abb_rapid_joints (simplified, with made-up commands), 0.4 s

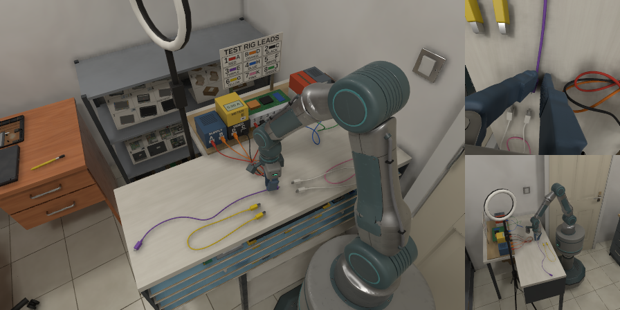R joints -9 17 126 -3 39 118, 436 56 17, -2 -4 -100, 96 -28 -1, 10. Torso joints 90. Base. Camera -101 427 873, 63 -27 -73, -45 -89 -6
MoveAbsJ [-9.2,17.3,125.8,-3.4,38.5,117.9], v10, fine, tool0;
g_MoveTo 10.4;
Set_torso [90.3];
Set_base [0.0,0.0,0.0];

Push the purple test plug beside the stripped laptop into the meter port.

MoveAbsJ [-10.7,15.5,129.7,-7.9,32.0,123.3], v50, fine, tool0;
Set_base [0.0,-0.1,0.0];
